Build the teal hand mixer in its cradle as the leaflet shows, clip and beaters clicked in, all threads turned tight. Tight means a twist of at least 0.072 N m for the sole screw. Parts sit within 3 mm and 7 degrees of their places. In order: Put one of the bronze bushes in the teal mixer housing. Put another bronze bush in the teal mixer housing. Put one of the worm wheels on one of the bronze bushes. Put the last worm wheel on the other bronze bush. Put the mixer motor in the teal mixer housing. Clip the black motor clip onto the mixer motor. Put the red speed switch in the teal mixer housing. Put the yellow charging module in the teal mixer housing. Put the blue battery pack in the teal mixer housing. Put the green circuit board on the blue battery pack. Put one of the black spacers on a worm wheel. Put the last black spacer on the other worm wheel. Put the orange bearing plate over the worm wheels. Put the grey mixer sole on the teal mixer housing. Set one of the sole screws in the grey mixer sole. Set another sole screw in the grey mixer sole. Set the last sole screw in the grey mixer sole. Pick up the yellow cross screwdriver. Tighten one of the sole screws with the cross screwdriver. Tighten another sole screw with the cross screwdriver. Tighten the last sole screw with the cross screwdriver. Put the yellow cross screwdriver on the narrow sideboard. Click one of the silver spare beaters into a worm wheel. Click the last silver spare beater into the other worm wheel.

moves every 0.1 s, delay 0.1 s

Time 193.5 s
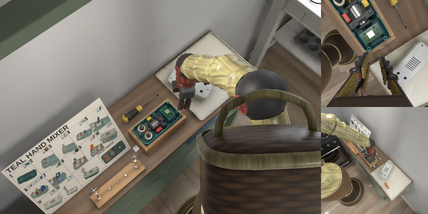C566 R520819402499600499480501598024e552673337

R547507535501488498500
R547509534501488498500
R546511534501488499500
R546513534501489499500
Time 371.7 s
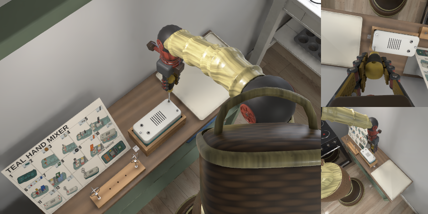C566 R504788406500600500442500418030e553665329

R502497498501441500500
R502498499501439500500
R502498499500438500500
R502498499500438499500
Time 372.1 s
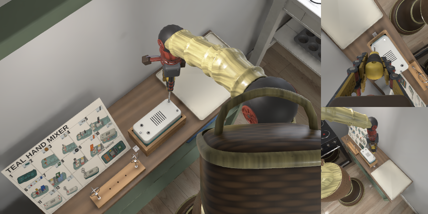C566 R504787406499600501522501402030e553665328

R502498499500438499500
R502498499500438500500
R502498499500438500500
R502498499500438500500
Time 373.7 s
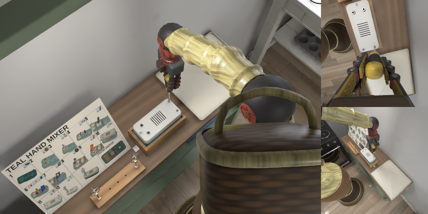C566 R504787406501600499441501581030e553665329

R501498499500463500500
R501498499500485500500
hold
hold
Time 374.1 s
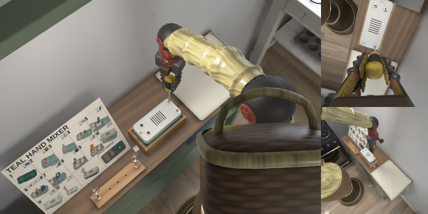C566 R504787406501600499412501548030e553665329

R502500498501500500500
R502502497502500500500
R501505497
R501506498500504500500
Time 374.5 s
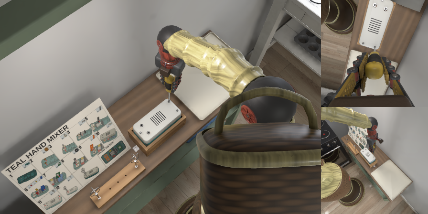C566 R504788405501600501412501548030e553665328

R501504500500524501500
R501503500500547501500
R501502500500560501500
R501502501499562501500
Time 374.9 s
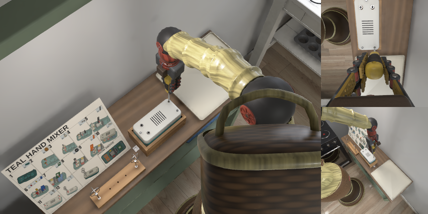C566 R504789405501600501440500580030e552665329

R502502501499563501500
R502502501500563501500
R502502500500563501500
R502502500501562500500
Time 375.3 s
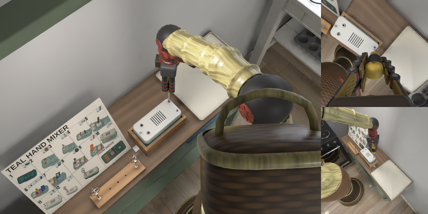C566 R504789406501600499525501597030e552666330

R502502500500562500500
R502502500500563500500
R503502500501563501500
R503502499501563501500
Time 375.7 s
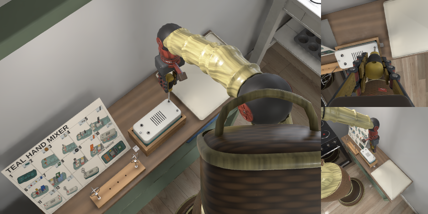C566 R504789406500600498591501542030e552666331

R504502499500563501500
R503502499499562500500
R503502499499562500500
R502502498500563500500
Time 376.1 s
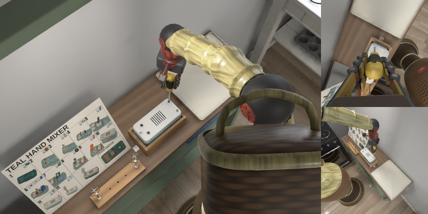C566 R504789406499600498590500456030e552666330

R503502497500563501500
R503502497500563501500
R502502498500563501500
R501502498500563501500
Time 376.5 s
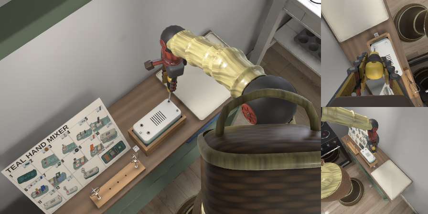C566 R505789406498600500522500403030e553665329

R501502499500562501500
R501501499500558501500
R502497499500538501500
R502493499501512501500
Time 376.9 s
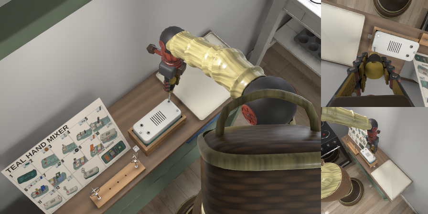C566 R504789405499600500443500418030e553665329

R502491499501479500500
R502493500501453500500
R502497500500440500500
R501498501500439500500
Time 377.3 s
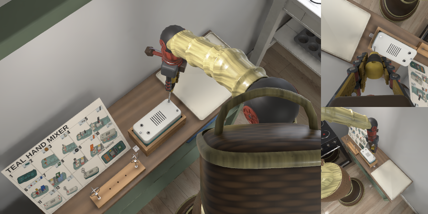C566 R505787406499600501478500402030e554664328

R501498501501439500500
R501498500501438499500
R501498499501438499500
R501498499500438499500
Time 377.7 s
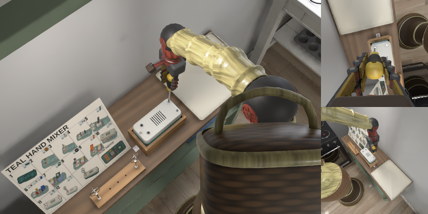C566 R504787406498600500552501415030e554665328

R501499499500438500500
R501499500500438500500
R501498500500438500500
R501498499501438499500
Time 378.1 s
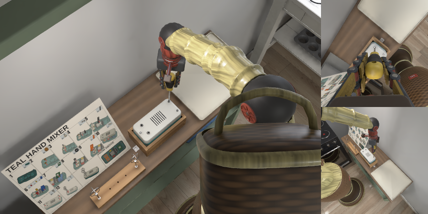C566 R504787406499600498600501498030e553665329

R500498499501438499500
R500498498501438499500
R500498498500438500500
R501498498500438500500
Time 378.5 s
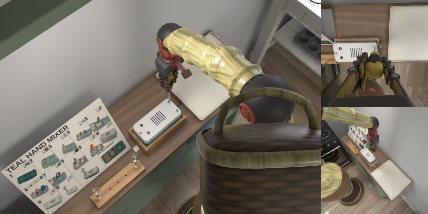C566 R504787406501600499565500576030e552665329

R502498499500438500500
R502498498501438500500
R502499498501438499500
R502498498501438499500
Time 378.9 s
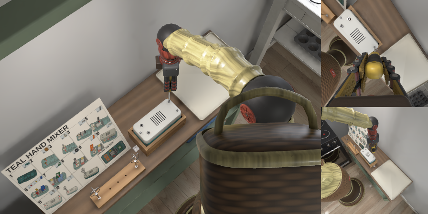C566 R504787406501600500482500598030e553665329

R502498499500438499500
R502498499500442500500
R502499499500463500500
hold
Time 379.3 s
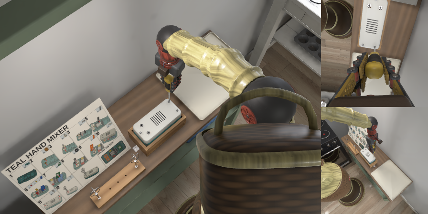C566 R504787405501600501415501552030e553665328

R502498499500498500500
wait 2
R501497498500499501500
R501497498500499502500
hold
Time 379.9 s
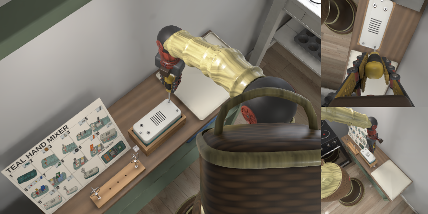C566 R504787405501600501412500548030e553665328

R501500499
R501504499
R501507499500504500500
R501505500499525500500
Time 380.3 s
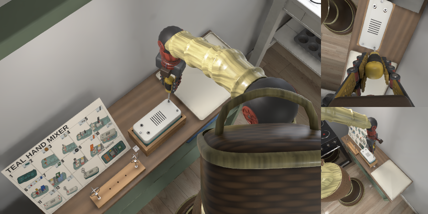C566 R504788405500600501412499547030e553665328

R500501500499547501500
R501501500499559501500
R501501500500562501500
R501501500500563501500
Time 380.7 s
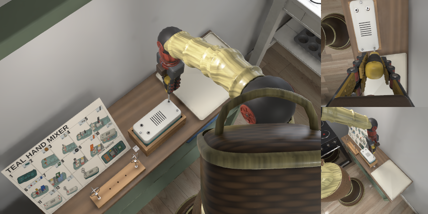C566 R504789405500600500449500586030e552665329

R501501501500563501500
R502501501500563502500
R502501501500562502500
R502501501500562501500
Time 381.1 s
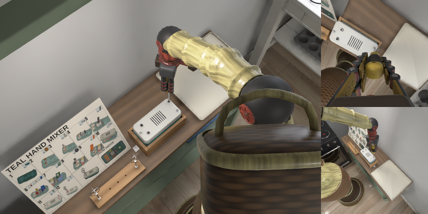C566 R503789406500600500535500593030e552665330

R502501500500563501500
R503501500500563501500
R503501499500562501500
R503501499500562501500
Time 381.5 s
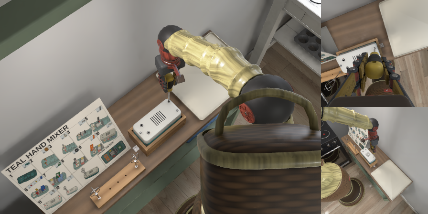C566 R504789406500600500595500532030e552666330

R503501499500563501500
R503501499500563501500
R503501499500563501500
R503501498500562501500
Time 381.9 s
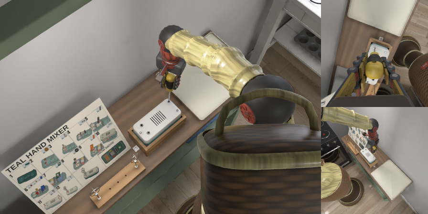C566 R504789406500600500585500447030e552665330

R503501498500562501500
R502501498500563501500
R502501498500563501500
R501501498500563501500
